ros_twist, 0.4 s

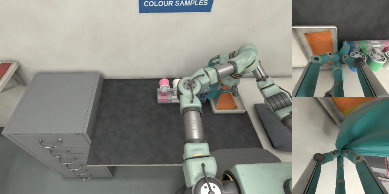R 766 -35 170, 52 40 -76, -51 86 10, 1, tips 0 -10 147, 6 4 148, -8 4 148. L 561 -22 172, 21 10 -97, -48 88 -1, 1, tips 0 5 147, 9 -5 141, -2 -10 148. Base. Camera -50 390 892, 63 -1 -78, -4 -100 -2

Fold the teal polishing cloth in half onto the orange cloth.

right_twist: {linear: {x: -0.003, y: -0.057, z: -0.063}, angular: {x: -0.05, y: 0.02, z: -0.01}}
right_gripper: {position: 0.018}
right_thumb: {thumb_x: 0.000, thumb_y: 0.000, thumb_z: 0.000}
right_index: {index_x: 0.000, index_y: 0.000, index_z: 0.000}
right_middle: {middle_x: 0.000, middle_y: 0.000, middle_z: 0.000}
left_twist: {linear: {x: -0.004, y: -0.059, z: -0.064}, angular: {x: -0.11, y: 0.05, z: -0.04}}
left_gripper: {position: 0.011}
left_thumb: {thumb_x: 0.000, thumb_y: 0.000, thumb_z: 0.000}
left_index: {index_x: 0.000, index_y: 0.000, index_z: 0.000}
left_middle: {middle_x: 0.000, middle_y: 0.000, middle_z: 0.000}
cmd_vel: {linear: {x: 0.000, y: 0.000}, angular: {z: 0.000}}
